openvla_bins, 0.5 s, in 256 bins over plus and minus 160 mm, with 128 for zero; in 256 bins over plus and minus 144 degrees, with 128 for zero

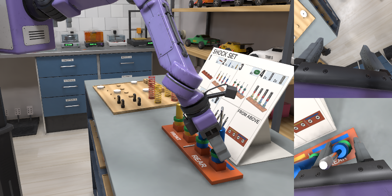R 186 129 670, 50 81 29, 5 31 -95, 52. L -464 -398 1431, 0 95 31, -88 -15 45, 94. Base. Camera 1220, 0 -95 -31

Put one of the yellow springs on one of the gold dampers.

127 57 104 128 128 128 142 128 128 128 128 128 128 255 128 128 128
